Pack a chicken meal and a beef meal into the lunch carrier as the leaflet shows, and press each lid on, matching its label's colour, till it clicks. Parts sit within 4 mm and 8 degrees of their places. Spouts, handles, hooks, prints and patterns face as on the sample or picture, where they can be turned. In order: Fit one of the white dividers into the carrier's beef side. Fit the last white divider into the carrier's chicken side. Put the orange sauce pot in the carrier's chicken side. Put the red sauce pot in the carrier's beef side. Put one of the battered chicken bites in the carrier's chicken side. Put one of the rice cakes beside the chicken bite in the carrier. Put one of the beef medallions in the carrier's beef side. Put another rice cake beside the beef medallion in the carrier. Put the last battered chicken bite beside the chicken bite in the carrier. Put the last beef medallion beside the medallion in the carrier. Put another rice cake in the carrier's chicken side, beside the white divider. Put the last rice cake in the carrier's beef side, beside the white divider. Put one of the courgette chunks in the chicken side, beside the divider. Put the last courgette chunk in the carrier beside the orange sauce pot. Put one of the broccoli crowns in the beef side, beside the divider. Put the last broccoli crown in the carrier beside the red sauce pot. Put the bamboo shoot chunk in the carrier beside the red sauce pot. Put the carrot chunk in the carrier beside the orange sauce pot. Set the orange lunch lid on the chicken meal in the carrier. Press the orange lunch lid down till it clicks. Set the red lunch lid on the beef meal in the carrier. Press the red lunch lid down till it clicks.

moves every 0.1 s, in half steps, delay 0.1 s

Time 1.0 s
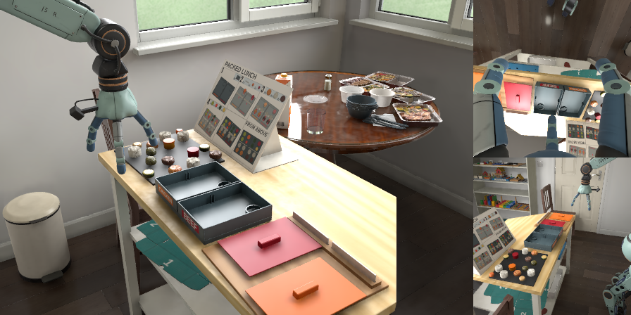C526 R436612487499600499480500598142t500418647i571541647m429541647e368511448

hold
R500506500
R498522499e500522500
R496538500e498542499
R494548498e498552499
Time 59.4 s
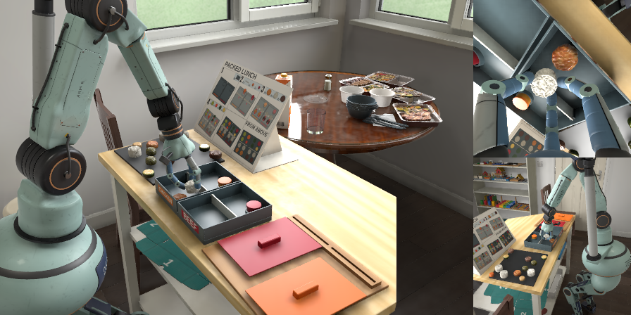C526 R464670552524597491434523572034t500459647i517508649m485508648e424537515

R500518500
R500512500502500501500
R500506500
R500502500
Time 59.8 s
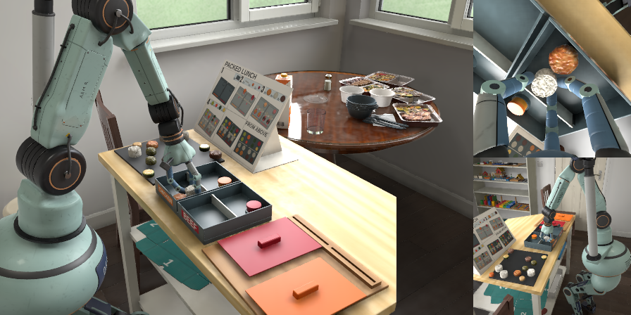C526 R464674552524597492434522572034t500459647i517508649m485508648e427539518

hold
hold
R500500500t500493500i499500500m497502500
Ri499500500m498501500
Rt500493500i501500500m497502500
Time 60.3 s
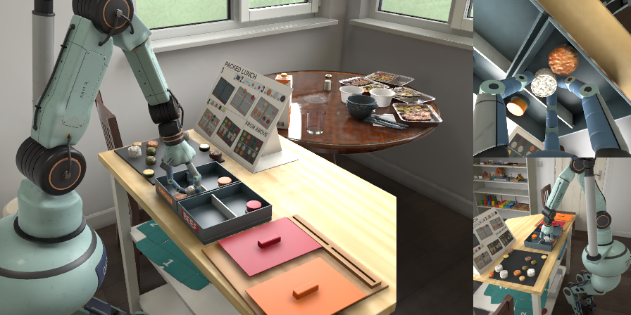C526 R464674552524597492434522572037t500456647i516507649m484508648e427539518

Rt500499500i502502500
Rt500502500
Ri502503500
Rm499501500
Ri502502500
Ri501501499m499501499
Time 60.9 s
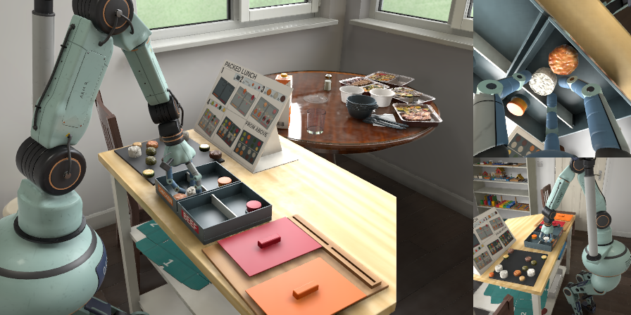C526 R464674552524597492434522572043t500455647i519511649m482510648e427539518

hold
Rm500500499
Ri499500499
hold
R500492500
R500480500
R500468500
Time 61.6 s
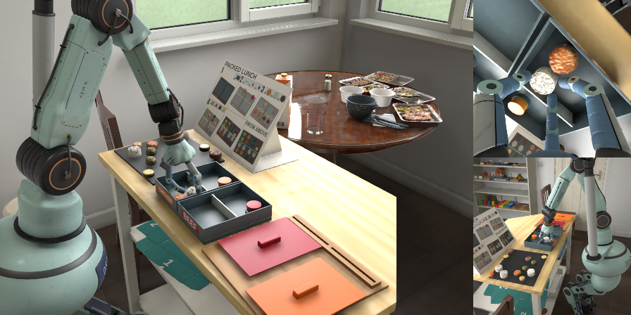C526 R464673552524597492434522572043t500455647i518511647m482510647e427539518

R500458504
R506448528501500503500
R514448556502502504500
R518466586503502507500
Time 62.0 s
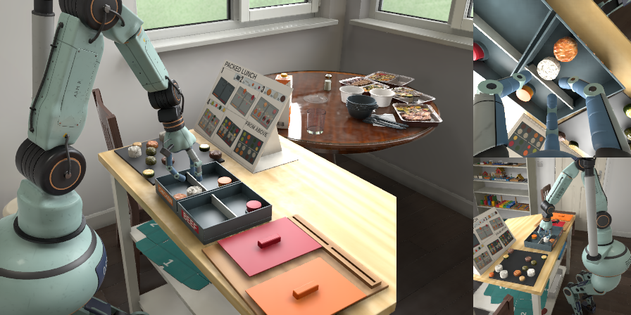C526 R465663556523597493434521573043t500455647i518511647m482510647e422536513

R524490603503500509500
R525500612503500509500
R525500612505502510500
R524500613505502510500
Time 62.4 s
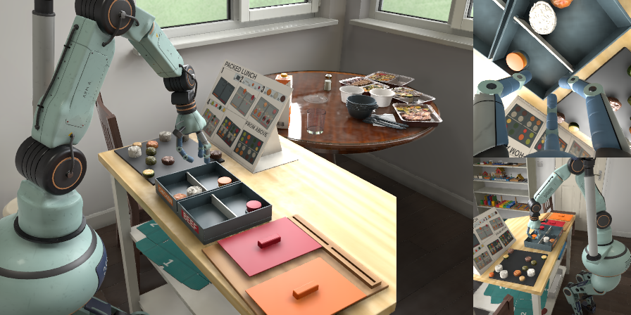C526 R470660579516599494434515574043t500455647i518511647m482510647e427540523

R524502611505502510500
R524504611505502510500
R527508610505500510500
R524518606506500509500
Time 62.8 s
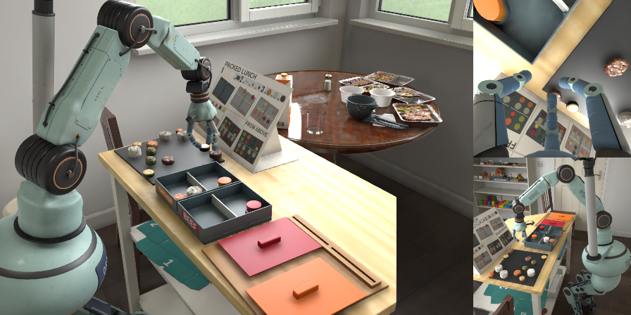C526 R475661603508600497434508575043t500455647i518511647m482510647e434551538

R522528595506502509500
R516536567505502508500
R509540537504502505500
R505526515
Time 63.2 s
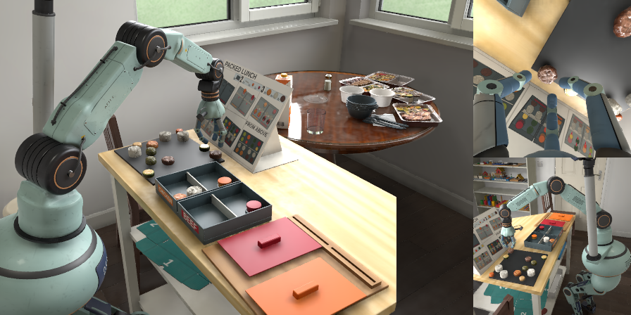C526 R479668621501600499435501576043t500455647i518511647m482510647e439567552

R502508504502500501500
hold
R501500498
R501502498
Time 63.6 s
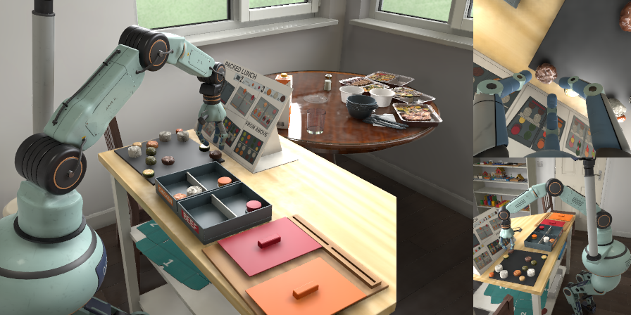C526 R479670622500600500435500576043t500455647i518511647m482510647e440570554

R498516499
R498530499
R498534499
R498530499
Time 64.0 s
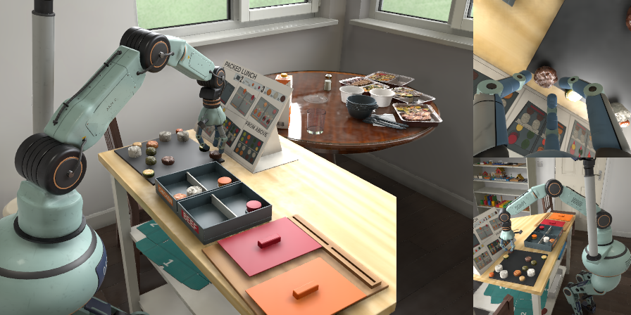C526 R479674622500600500435500576043t500455647i518511647m482510647e441571555

R499520502
R498512503
R498506503501500498500
hold
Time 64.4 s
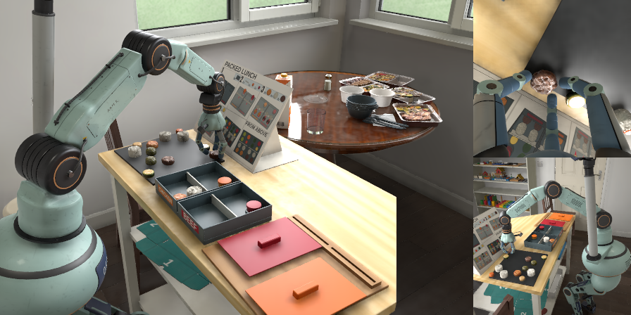C526 R478678622500600500435500576043t500455647i518511647m482510647e441573556

hold
Rt500502500i496497501m504498501
hold
hold
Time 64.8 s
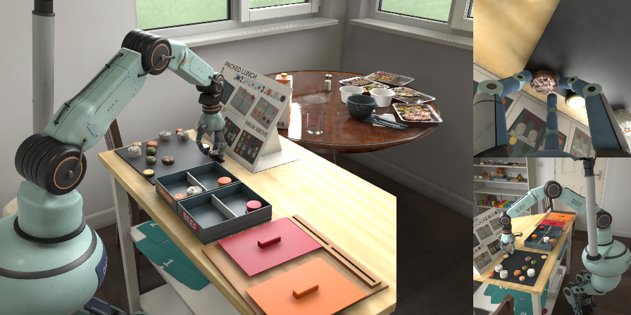C526 R478678623501600500435500576040t500455647i517510648m483510648e441573556

Ri494497499m506497499
Rt500501500i494496498
Rt500502500i493496498m506496498
Rt500504499i493496497m507495497
